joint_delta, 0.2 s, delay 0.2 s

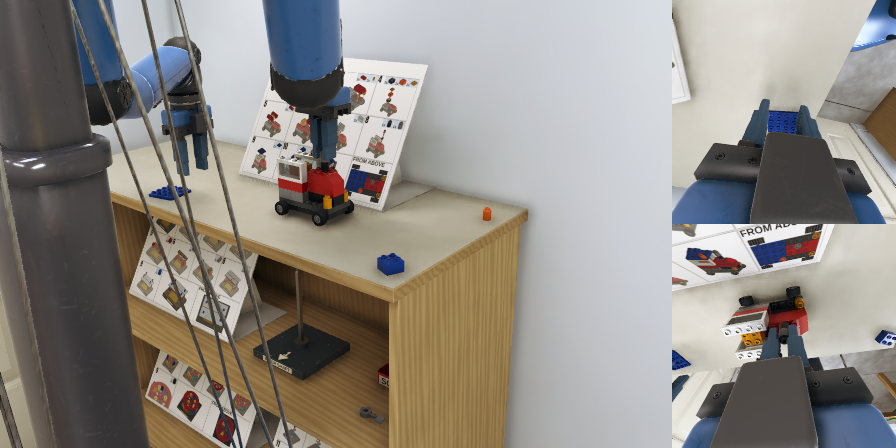R joints -39 22 80 0 -101 38, 457 94 127, 0 0 -100, 2 -100 0, 14. L joints 30 -4 103 0 -99 -116, 364 381 72, 0 0 -100, -100 -7 0, 40. Torso joints 781. Base. Camera -445 -738 458, 69 62 -36, 66 -75 -3

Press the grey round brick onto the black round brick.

R501500480501519499486 L499503497500499501500 T499 B500500500
